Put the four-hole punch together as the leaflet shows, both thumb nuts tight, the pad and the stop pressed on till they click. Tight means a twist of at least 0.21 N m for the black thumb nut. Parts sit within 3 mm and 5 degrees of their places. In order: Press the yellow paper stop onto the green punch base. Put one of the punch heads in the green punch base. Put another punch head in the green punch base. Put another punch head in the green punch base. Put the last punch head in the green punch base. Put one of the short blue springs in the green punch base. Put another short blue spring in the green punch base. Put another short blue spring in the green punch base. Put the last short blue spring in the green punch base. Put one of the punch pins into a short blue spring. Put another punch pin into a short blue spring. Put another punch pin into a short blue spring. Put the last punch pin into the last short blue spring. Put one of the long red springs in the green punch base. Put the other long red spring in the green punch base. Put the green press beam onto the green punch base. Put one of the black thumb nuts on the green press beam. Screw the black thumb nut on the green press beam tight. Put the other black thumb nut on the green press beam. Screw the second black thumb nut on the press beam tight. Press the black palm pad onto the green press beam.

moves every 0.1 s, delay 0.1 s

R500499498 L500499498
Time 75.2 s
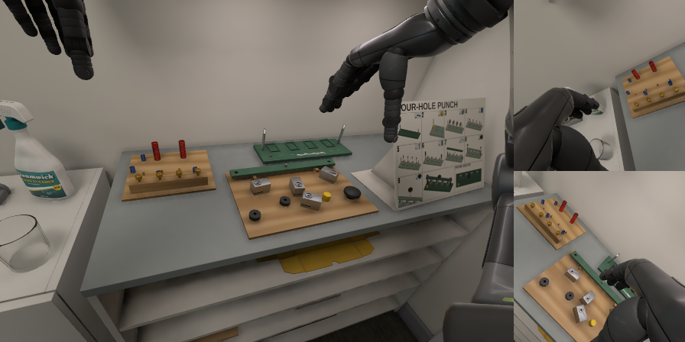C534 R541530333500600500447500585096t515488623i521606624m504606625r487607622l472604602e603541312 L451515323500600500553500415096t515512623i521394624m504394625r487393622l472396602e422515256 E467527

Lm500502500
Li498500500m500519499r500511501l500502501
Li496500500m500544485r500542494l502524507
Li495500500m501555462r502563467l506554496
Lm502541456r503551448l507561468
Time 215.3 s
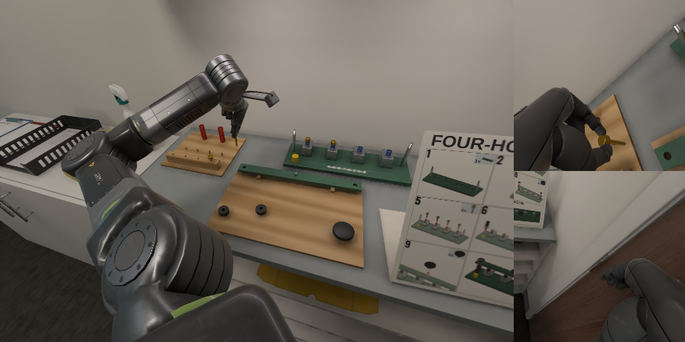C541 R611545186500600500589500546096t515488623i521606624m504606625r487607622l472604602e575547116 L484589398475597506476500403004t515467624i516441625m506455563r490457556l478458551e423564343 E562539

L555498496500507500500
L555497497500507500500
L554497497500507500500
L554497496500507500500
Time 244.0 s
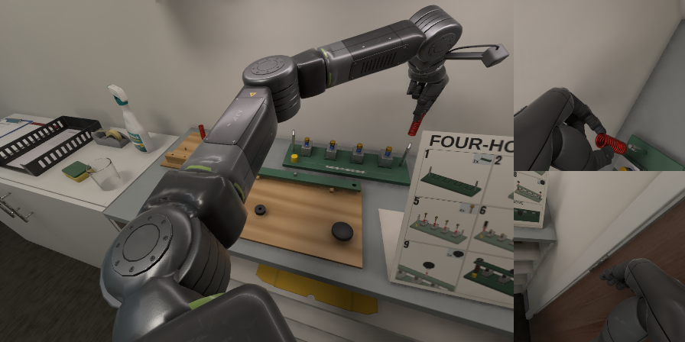C541 R611546186500600500589500546096t515488623i521606624m504606625r487607622l472604602e575547116 L601578383500600500424500436007t515470624i516441625m507455563r490457556l478458551e505542354 E562539

L499502500500500500500e502504500
Le502501500
hold
hold
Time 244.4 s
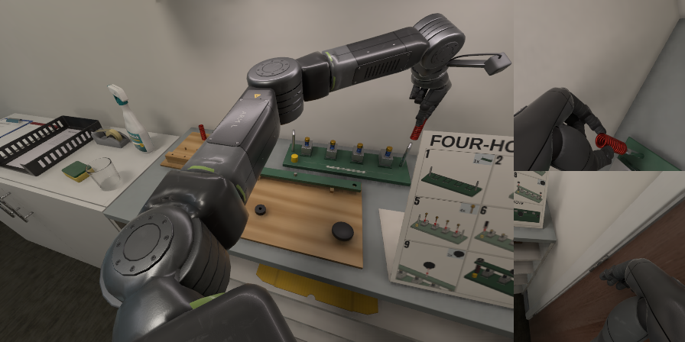C541 R611546186500600500589500546096t515488623i521606624m504606625r487607622l472604602e575547116 L602579382500600500424500436007t515470624i516441625m507455563r490457556l478458551e506542354 E562539

L499498499
hold
L498501500501500499500
L497504500502500499500
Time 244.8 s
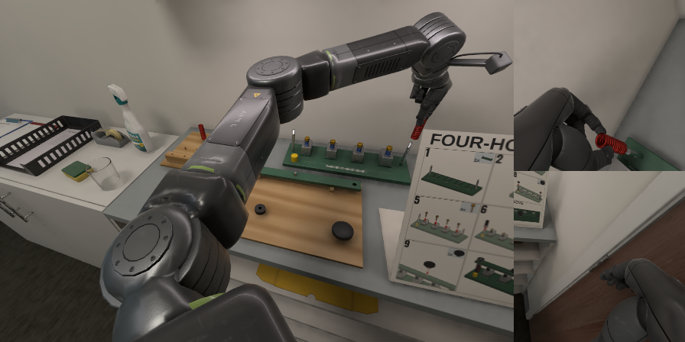C541 R611545185500600500589500546096t515488623i521606624m504606625r487607622l472604602e575547116 L602579382500600500423500436007t515470624i516441625m507455563r490457556l478458551e505542354 E562539

L497506499502500499500
L498505499
L499504500
L499505500
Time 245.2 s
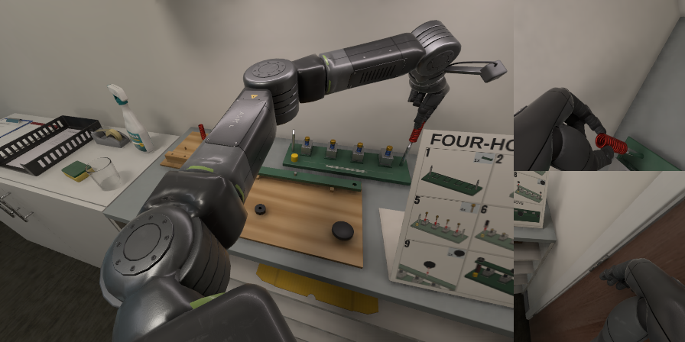C541 R611545185500600500589500546096t515488623i521606624m504606625r487607622l472604602e575547116 L601582382501600502423503436007t515470624i516441625m507455563r490457556l478458551e504544355 E562539

L499507500
L499508499
L499511499
L499514500
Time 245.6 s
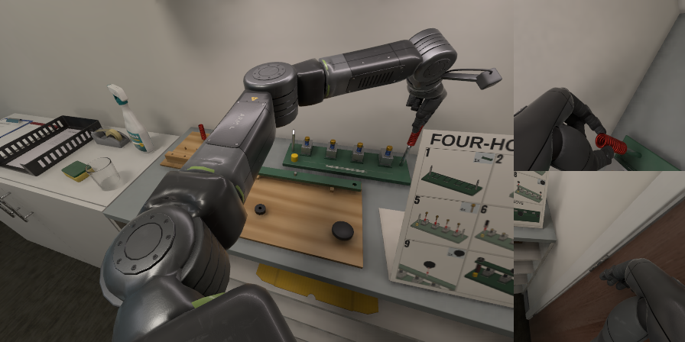C541 R611545186500600500589500546096t515488623i521606624m504606625r487607622l472604602e575547116 L601586382501600502423502436007t515470624i516441625m507455563r490457556l478458551e504546355 E562539

L498517501
L498519500e498505501
L499521500
L499520500
